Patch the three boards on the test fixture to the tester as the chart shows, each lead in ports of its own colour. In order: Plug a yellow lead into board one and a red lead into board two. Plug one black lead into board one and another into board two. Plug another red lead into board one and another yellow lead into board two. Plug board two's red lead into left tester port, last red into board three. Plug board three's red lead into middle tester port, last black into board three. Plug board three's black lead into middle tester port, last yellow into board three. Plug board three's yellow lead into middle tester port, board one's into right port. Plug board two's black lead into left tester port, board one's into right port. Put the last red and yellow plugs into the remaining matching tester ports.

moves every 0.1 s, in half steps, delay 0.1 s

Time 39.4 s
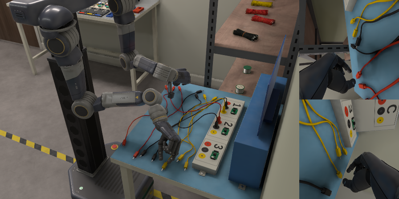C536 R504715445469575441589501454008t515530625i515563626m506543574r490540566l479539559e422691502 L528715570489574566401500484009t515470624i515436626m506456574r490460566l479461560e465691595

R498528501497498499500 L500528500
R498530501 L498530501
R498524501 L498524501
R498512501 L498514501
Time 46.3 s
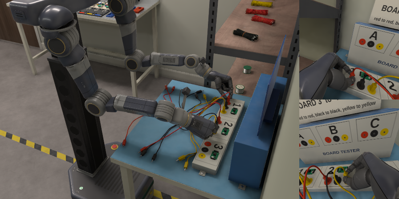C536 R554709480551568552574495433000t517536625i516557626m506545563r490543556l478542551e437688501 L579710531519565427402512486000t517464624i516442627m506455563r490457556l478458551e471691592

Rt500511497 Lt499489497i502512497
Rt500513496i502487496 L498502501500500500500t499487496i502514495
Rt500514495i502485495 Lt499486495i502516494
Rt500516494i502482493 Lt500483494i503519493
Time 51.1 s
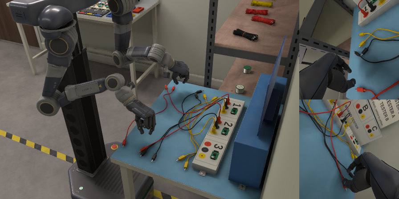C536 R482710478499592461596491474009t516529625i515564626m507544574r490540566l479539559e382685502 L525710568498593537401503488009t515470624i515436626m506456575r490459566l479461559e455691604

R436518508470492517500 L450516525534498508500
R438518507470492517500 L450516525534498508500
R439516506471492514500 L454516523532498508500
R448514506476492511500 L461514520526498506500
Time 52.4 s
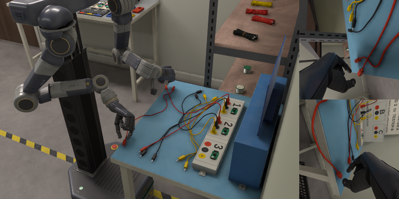C536 R463715479490575434599500484009t516529625i515564626m506544574r490540566l479539559e367675496 L510715577491574566401500487009t515470624i515436626m506456575r490459566l479461559e453691608

R498512501498496501500 L500526500500504500500
R498516501500496500500 L500528500
R498516501500496500500 L500526500
R498516501 L499518494
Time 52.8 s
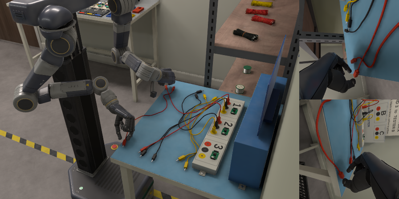C536 R463717479491574434599500486009t516529625i515564626m506544574r490540566l479539559e366674496 L510719577492574567401500488009t515470624i515436626m506456575r490459566l479461559e452690608

R501514502 L500506488
R501512502 L502502483
R498510501 L502502483i500501500
R498506501
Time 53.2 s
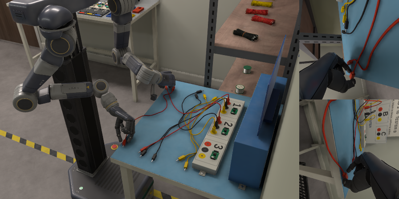C536 R463721479491574433599500487009t516529625i515564626m506544574r490540566l479539559e366674496 L510721575492574567401500488009t515470624i515436626m506456575r490459566l479461559e454691607

R500502500 Li500501499
L499502498
hold
Li500502500
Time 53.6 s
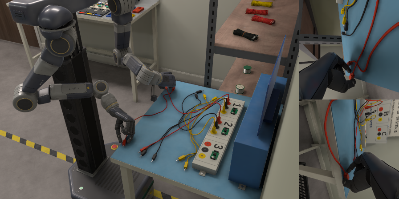C536 R463721479492574433599500487009t516529625i515563625m507544574r490540566l479539559e366674496 L511721574492574567401500488009t515470624i515436625m506456575r490459566l479461559e455691606

Rt499506500i500495500 Lt500495500i501504500
hold
Rt500506500i501494500 Lt500495500i501506500
Rt500506500i501493500 Lt500495500i501506500
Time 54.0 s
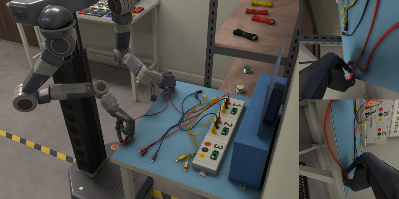C536 R463721479492574433599500487004t515533625i515562626m507544574r490540566l479539559e366674496 L511721574492574567401500488005t516466625i515436626m506456575r490459566l479461559e455691606

Rt500505500i501492500 Lt499495500i501507500
Rt500502499i501495499 Lt499495500i501509499
Rt501506497i502491496m500500499r500500499 Lt500499499i501507498
Rt501512496i502487495m500500497r500500497l500500497 Lt501495498i502511497m500500499r500500499
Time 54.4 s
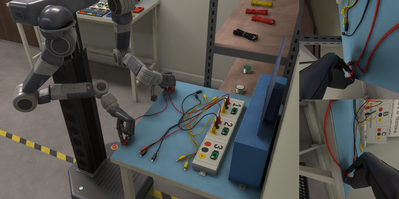C536 R463721479492574433599500488001t515535625i516558627m506544574r490540566l479539559e366674496 L511721573493574567401501488000t515462625i515438627m506456575r490459566l479461559e455691606

Rt502515495i503485494 Lt502490496i503515495m500500497r500500497l500499498
Rm500500497r500500497 Lt501487495i503518494l501500497
Ri503484494m500500497r500500497l501501498 Lt501488496m500500497r500500497l501499497
Rm500500497l501501498 Lm500500497r500500497l501499498
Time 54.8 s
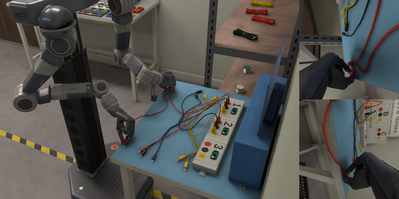C536 R463721479492574433599500487000t515537624i516558627m507544571r490540563l479539557e366674496 L511721573493574567401501488000t515461624i515439627m506456572r490459564l479461557e455691606

R497502502501500502500m500500497r500500497l501501498 Lm500500497l500500498
Rm500500497r500500497l500500498 Lm500500497r500500497l500500498
R497502499 Lm500500497l500500498
Rm500500497r500501498l500500498 Lm500500497r500500497l500499498
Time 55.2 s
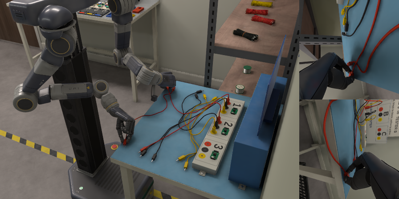C536 R463721479491574433599500487000t515537624i516559626m507544567r490540559l479540554e366674496 L511721573493574567401501488000t515460624i515439627m507456568r491460560l479460554e455691606

hold
R500498500502500499500t502518494i503480492m500500497l500501498 L499496498499504503500t502485494i504522491m500500497r499499498l500499498
R503488498505502497500t502519493i503479491m500501498r499501499 L504486495501512502500t502484494i504523491m500500497
R510474497511504496500t502517494i503482493 L511470491503520501500t501485495i503519493r500499498
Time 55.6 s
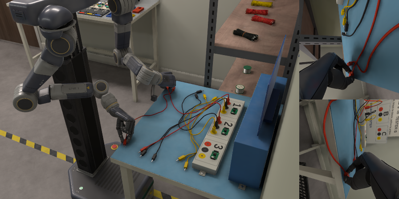C536 R463721479492575434599500487000t515537624i516558626m507544564r490541558l479541552e366674496 L511721573493574567401500489000t515461624i515440626m507456566r490459558l479459552e455691606

R517464497517506493500t501511497i502488496m500501499r500501499l500501499 L517456489503528501500t500490497i502513496m500499498r500499499l500499499
R522458495519506489500t501509498i502490497r500501499 L520450487504532503500t501491497i502511497
R527458492522508490500 L524450485505534502500r500498499
R532464491524508489500t502510497r500501499 L526454481505536502500
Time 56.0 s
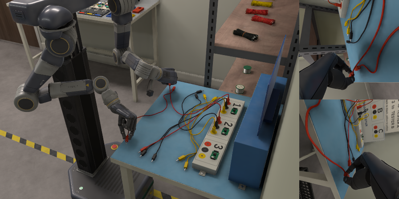C536 R467714478493582443599496483000t515536625i516558626m507545563r490542556l478542551e367676498 L515713571505573569400499509000t515462625i516441626m507455563r490458556l478458551e454691607

R538472490524508489500 L530458479505536502500
R543478490524508489500 L534464479505536502500
R545484491523508487500 L538470479504534503500
R547488490523508487500 L541476475504534503500t501489496i502513495
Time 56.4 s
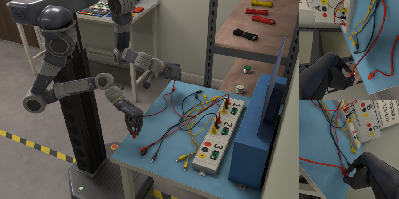C536 R477708476498592462597492475000t515536625i516558626m507545563r490543556l478542550e378683502 L524702565525570567408496538000t516462624i516441626m507454563r490457556l478458551e455691606

R549490489524508489500 L542478472504536500500t501487496i502514495
R548492487524508489500 L543480474504536500500t501485494i502516494
R549494489524508489500 L543480474504536503500t502482494i503517494
R549494489523508487500 L544480473504536503500t502481493i503519493
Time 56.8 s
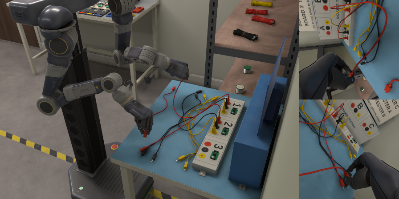C536 R486707474503597477594489469000t515536625i516558626m507545563r490543556l478542550e388687505 L533698560539568562419493559000t516463624i516441626m507454563r490457556l478458551e456691604

R548494487523508487500 L545478475504536503500t502480492i504520492
R548492487524508489500 L544478476504536503500t502481493
R549492489524508489500 L543478474504534500500
R549494489523508487500 L544480473504534500500
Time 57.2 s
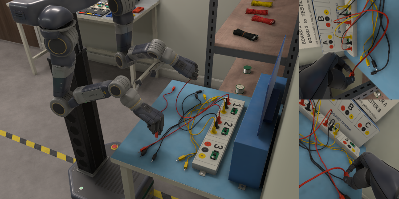C536 R499705472512599496591488460000t515536625i516558626m507545563r490543556l478542550e404691506 L545693552555567550441489580000t516461624i519441626m507454563r490457556l478458551e460692599

R549494489523508487500 L545482475504536503500
R548492487524508489500 L544482476504536503500
R547494490524508489500 L545482475505536502500t505481493
R547494490521508488500 L545484475505536502500
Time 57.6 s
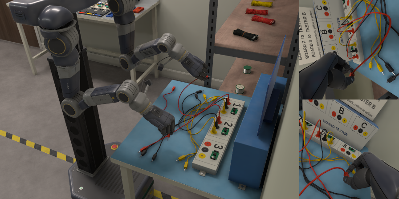C536 R509704470519597511588488453000t515536625i516558626m507545563r490543556l478542550e413692505 L554690547564566538461486591000t515461624i520441626m507454563r490457556l478458551e466692594

R549494489521508488500 L545486475504536503500
R548494487524508489500 L545488475504536503500
R549494489524508489500 L547490474505536502500
R549494489523508487500 L547494474505536502500
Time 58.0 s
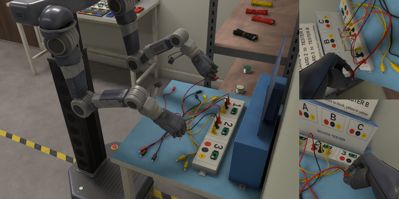C536 R522703468529591529583491445000t515536625i516558626m507545563r490543556l478542550e426691503 L566687539572567520490481598000t516461624i520441626m507454563r490457556l478458551e479689587

R546496488523508487500e543490499 L547496474504536503500t506482492i500521491
R547496490524508489500e545490498 L547498474504536503500
R548494492524508489500 L549500473504536503500
R546496488523508487500 L552500474504534503500
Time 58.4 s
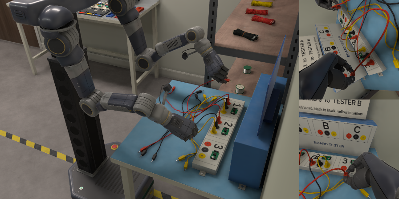C536 R532702466537583541580494440000t515536625i516558626m507545563r490543556l478542550e433689503 L576686533574567505514478597000t517461624i522441626m507454563r490457556l478458551e489685585

R547498490523508487500 L549500473505534502500t505481493i497522490
R541504491520508491500 L549504473504534500500
R530516492515506494500 L551508472503528501500t505483494i498519492
R519524497509504495500 L545512475503518501500t502481493i503517494
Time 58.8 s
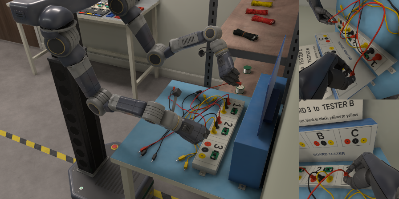C536 R544702464547571553575499434000t515536625i516558626m507545563r490543556l478542550e441687501 L589687526571569487541475588000t521462624i516442626m507455563r490457556l478458551e505675581

R506524499 L537514480500508500500t499480492
R498518501 L521510488i503518493
L507502496t497485495i503517494
Lt496488495i502516494
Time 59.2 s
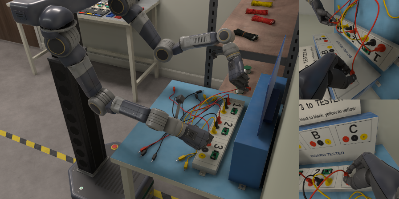C536 R546707464549569554575500433000t515536625i516558626m507545563r490543556l478542550e441687501 L596690522570569483546475585000t523460624i515441626m507455563r490457556l478458551e509671579

R498498501 Lt495493498i501510497
hold
hold
Lt499490497
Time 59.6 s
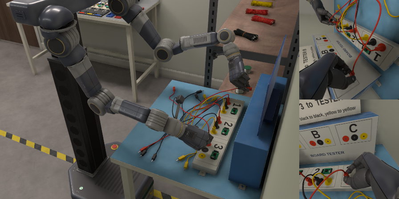C536 R546707464549569554575499433000t515536625i516558626m507545563r490543556l478542550e441687501 L596690521570569483546475585000t519462625i515441626m507455563r490457556l478458551e510671579

hold
R498500501502500499500 L498498501500502500500
R497504499506500494500 L499498498501508502500
R498506497507500492500 L502498495502510503500
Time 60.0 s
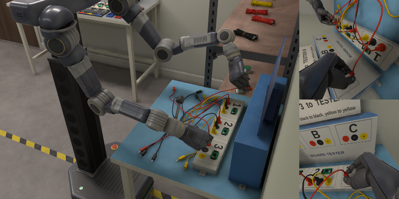C536 R546707464549568555575500433000t515536625i516558626m507545563r490543556l478542550e440687501 L596690521570569482547475584000t518462625i515441626m507455563r490457556l478458551e510670579

R499508498 L503498494502508503500
R497510499503500496500 L506498494501504502500t499491497i502511497
R496512500 L509496495500502500500
R497512502t501511496 L507498496
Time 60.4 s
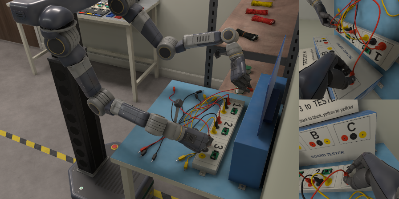C536 R546709463552564557575498433000t516537625i516558626m507545563r490543556l478542550e440687501 L598690520567571479552475582000t518462625i516441626m507455563r490457556l478458551e513667578

Rt501512496i502487496
Rt501514495i502485495 Lt498490497
Rt501516495i502483494 Lt498488496i502513495
Rt500518494i502481493 Lt498487495i502515494
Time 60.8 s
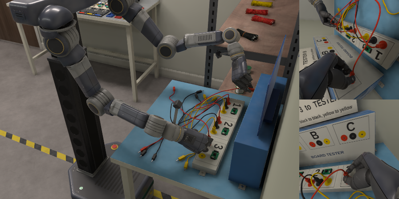C536 R546709463552564557574498433000t517537625i517558626m507545563r490543556l478542550e440687501 L598690520567571479552475581000t518462625i516441626m507455563r490457556l478458551e514667578

Rt501520492i503480491 Lt498484494i502517493
Lt498483493i503518493
Lt499481492i504520492
R497500502i503480492
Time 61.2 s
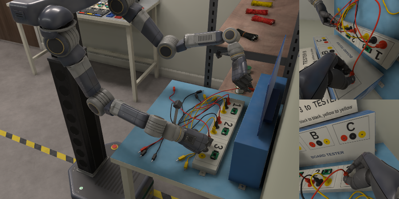C536 R546709463552564557574498433000t517537624i517558626m507545563r490543556l478542550e440687501 L598690520567571479552475581000t518462624i516441626m507455563r490457556l478458551e514667578

R498492501500500500500
R497486502 Lt498484494i501519493
R494484501498500501500t502513496i497484494 Lt499482493i501521492
R494494501t505508498i496489496
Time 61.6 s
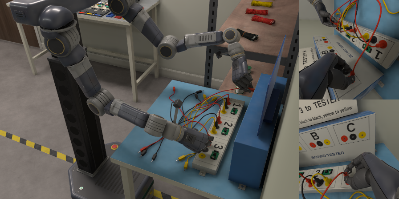C536 R546708463552564557574498433000t514539624i522558626m507545563r490543556l478542550e439687501 L599690520567571479552475582000t518461624i518441626m507455563r490457556l478458551e514667578

R497504499498500501500
R498510501i501489497
R498512501i501490497
R498512501
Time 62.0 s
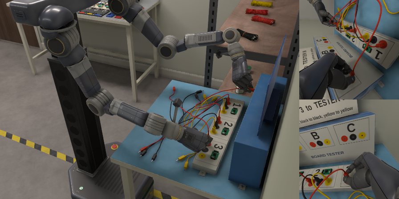C536 R545708463552565556574498433000t517536625i516558626m507545562r490543556l478542550e439687501 L599690520567571479552475582000t517461624i518441626m507455563r490457556l478458551e514667578

R499512498
R497508499
Rt500512496i502488496
Rt500514495i502486495
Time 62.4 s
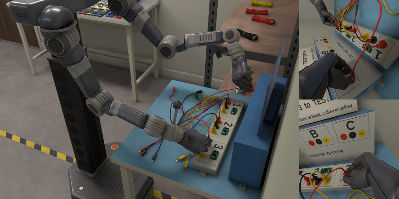C536 R545710463552565556574498433000t518536625i516558626m507545562r490543556l478542550e439687501 L599690520567571479552475582000t517461624i518441626m507455563r490457556l478458551e514667578

R498504501t500516494i502484494
Rt500517493i502482493
Rt500519493i503481492
Ri504480492
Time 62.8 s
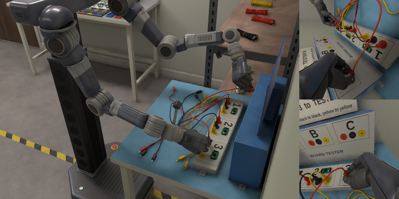C536 R545710463552565556574498433000t518537624i516558626m507545562r490543556l478542550e439687501 L599690520567571479552475582000t517461624i518441626m507455563r490457556l478458551e514667578

R497506504t502528487i506471486m500500501r499500501l500500501 L502500499t501473488i503530486
R497508504498500501500t503535482i507465481 L503500498t503466483i505536480
R497510504i505464480r500501500 L507498496t503466482i506537479
R497516504t503535482 L511498496
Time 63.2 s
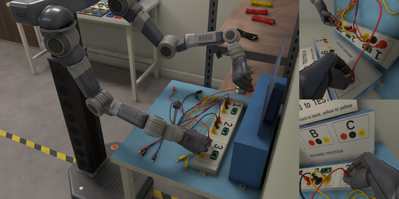C536 R545710463552565555574497433000t517538624i516558626m507545563r490543557l478542551e438687501 L599690519567571479552475581000t518461624i516441626m507455563r490457556l478458551e514666578

R496518505m500500499 L512496498i508536480
R494520506 L514496497
R495526507 L518496495
R497530506 L521498493
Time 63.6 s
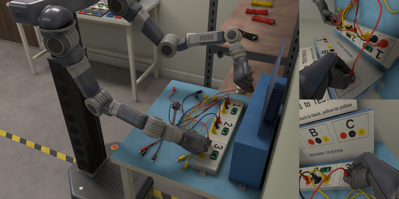C536 R545711463553565555574496433000t517538624i516558626m507545563r490543556l478542551e438688501 L600690519567572479553475581000t519460624i516441626m507455563r490457556l478458551e515665577

R497532506 L524498494t499468483
Rt502533483i507463479 Lt500467482
hold
hold
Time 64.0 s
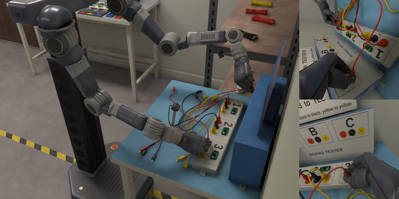C536 R545713463554564554574495433000t518539624i517559626m507545562r490543556l478542551e438688501 L600690518566572479553475581000t521460624i516441626m507455563r490457556l478458551e516663577

L520496498t499465480i508539477
L521496500t500463479i509540476
R497524506 L522494502i509541475
L523494504
Rt500533483i507462479 L523494501
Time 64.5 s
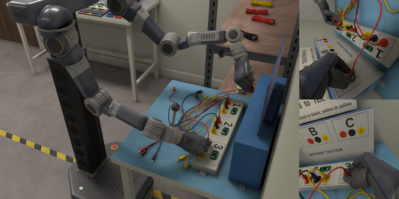C536 R545713463554564555574495433000t518539624i516559626m507545562r490543556l478542551e438688501 L600690519566572478554475581000t522459623i516440626m507455563r490457556l478458551e517663577

L523494496
L523496496
L523500496
L525498495
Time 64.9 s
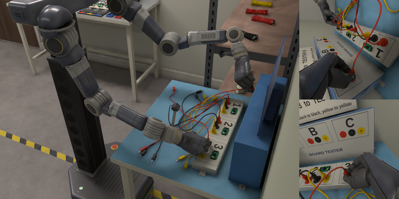C536 R545713463554564554574495432000t518539624i516559626m507545562r490543556l478542551e438688501 L601690519566572478554475580000t522458623i516439626m507455563r490457556l478458551e517662577

hold
hold
R499512503t500525489i505470486 L514498504t498473486i506534484
R503502501t499509497i501489497 L506498510t499490496i502512496
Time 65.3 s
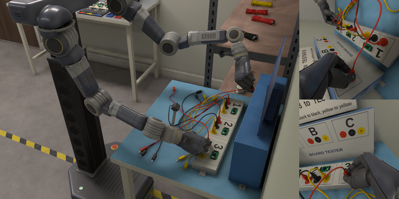C536 R545713463554564555574496433000t518539624i516559626m507545562r490543556l478542551e438688501 L601690519566572478554475581000t522458623i516439626m507455563r490457556l478458551e517663577

R503502501t500499500i500501500 L506500510t500501500i500499500
Rt500499499i500503500 Lt501502500i500499500
R498502501t500499499i500504500 Lt501504500i500498499
Rt500498500i500505500 L502498503t500504500i499498499
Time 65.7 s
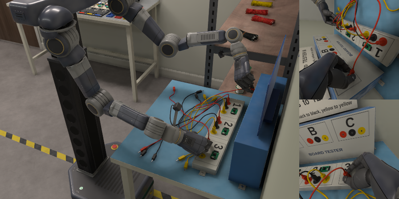C536 R545713463552565555574497433001t518536624i516560626m507545562r490543556l478542551e438688501 L601690520567571478553475581000t522459623i516436627m507455563r490457556l478458551e516664578

Rt498494500i499504499m500499505r500498503l501498503 Lt497508501i499498499m500502504r500502504l500502504
Rt497494500i499502499m500499504r500499503l500499503 Lt495508501i499500499m500501506r500501503l500501503
Rm500499508r500498506l500499504 Lt495506501i500501499m500501508r500502507l501502506
Rt499499500i500499500m499500505r500499503l500499502 Lt496503500i500503499r500501504l500500503
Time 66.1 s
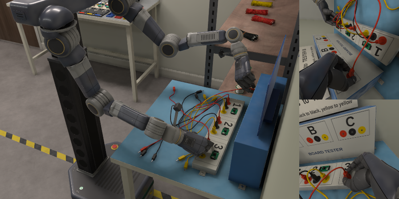C536 R545713463552565555574498433008t516531624i516564626m507544566r490542558l478541553e438688501 L602690520567571479552475581007t520466624i515432626m507456566r490458559l478459554e516665578

Ri500499500l500500502 L497498502m499500505r499500504l500500503
Rm500500502r500500502l501498503 Lt498501500i500504499m499501503r500500502l500500502
Rm500500502r500500503 Lm500500502r500500502
Rm500500502r500500502l501499503 Lm500500502
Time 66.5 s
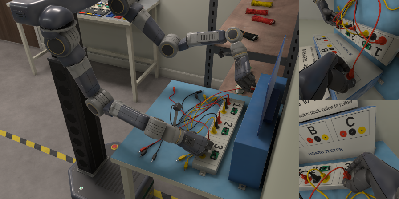C536 R545713463552565555574498433009t515530624i516564626m506544571r490541562l478540557e438688501 L602690520567571479552475582009t516469624i515433625m506457573r490459564l478460558e516665578

Rm500500502r500500502 Li500504500r500500502l500500501
Rm500500502 Lr500501501
L484500504t500496500i500499500r500501501l501501501
Rr500499501 L464504509i500498500
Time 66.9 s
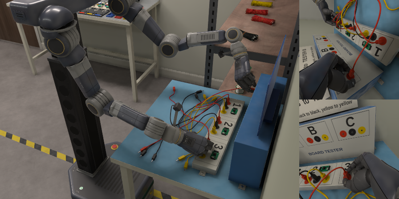C536 R545713463552565555574498433008t515530624i516564626m506544574r490541565l479539559e438688501 L601690520567571479552475582009t515470624i515434626m506457574r490459566l478460559e515665578

L461506508t500496500
L477502504t500496500
hold
Lt500496500
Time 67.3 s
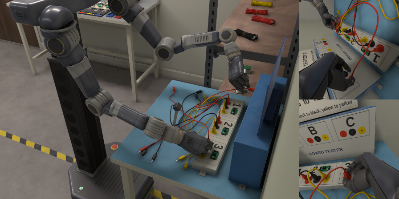C536 R545713463552565555574498433008t515530624i516564626m506544574r490540566l479539559e438688501 L595691521567571479552475582004t515464624i515433625m506457575r490460566l479461560e511670580

L501498497t500496500
L500498496
L503496496t499499499i500503499
L506496499t500495498i501508498m500500498r500500498l500500499
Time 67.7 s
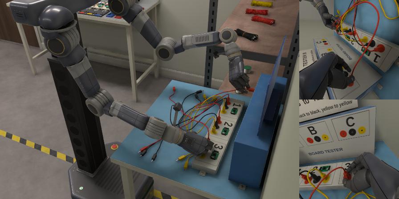C536 R545713463552565555574498433008t515530624i516564626m506544574r490540566l479539559e438688501 L596690521567571479552475581001t517461624i515433625m506457575r490460566l479461560e512669579

L510494497t500491496i502512497m500500497r500500497l500500497
L510494494t499494498i501508498m500500497r500500497l501500497
L510496492t497499500i500502500m500500497r500500497
L514498492m500500497r500500497l500499498
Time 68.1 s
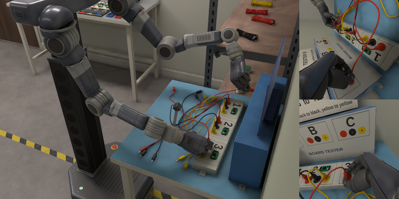C536 R545713464552565555574497433008t515530624i516564626m506544574r490540566l479539559e438687501 L597690520567571479552475581000t519457623i516439624m506457571r490460563l479461557e513668579

L518498492m500500497r500499498
L522496490
L524496489
hold
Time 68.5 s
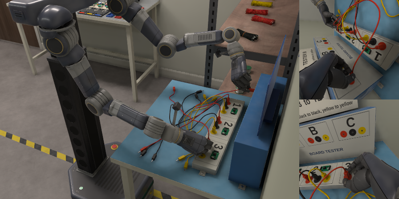C536 R545712464552565555574497433008t515530624i516564626m506544574r490540566l479539559e439687501 L598689520567572479553475581000t523457623i516437625m506457568r490459561l479460555e515665578

Lt493497499i501506498m500499499r499499499l500499499
Lt499492497i501507498m500499498r499499498l500499498
Lt500490496m500500497
Lt499492498i500506499m500500498
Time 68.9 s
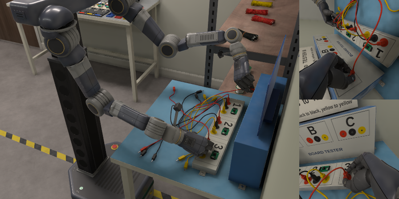C536 R545713463552565555574498433008t515530624i516564626m506544574r490540566l479539559e439687501 L600690519567571479552475581000t519459623i516438625m506456567r490459559l478459554e515665578

L498502497t499498499i500502499m500500501r500500501l500500501
L496506497t499501500i500499500
Lt500502500i501498500
Lt500501500i500498500
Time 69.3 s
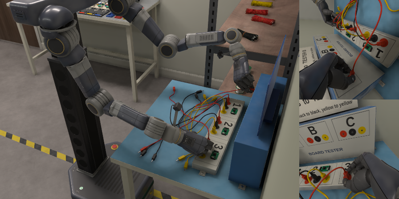C536 R545713463552565555574498433008t515530624i516564626m506544574r490540566l479539559e438687501 L600690519567571479552475581000t519461624i516437625m506456567r490459560l478459554e515665578

Li500500499
L497500499i500503500
Li500504500
hold
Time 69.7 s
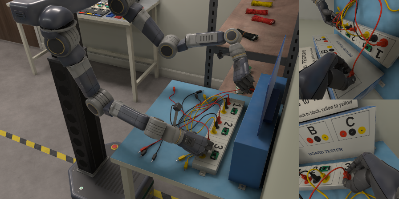C536 R545713463552565555574498433008t515530624i516564626m506544574r490540566l479539559e438688501 L600690519567571479552475581001t519463624i516437624m506456567r490459560l478459554e515666578

L496500500t496502500i499500501m500501507r500501506l501502505
L480500504t496501500i499497501
L465502508t497496499i500502499m500500505r500501504l501501503
L472500507t500489497i501508497m500500498r500500498l500500498
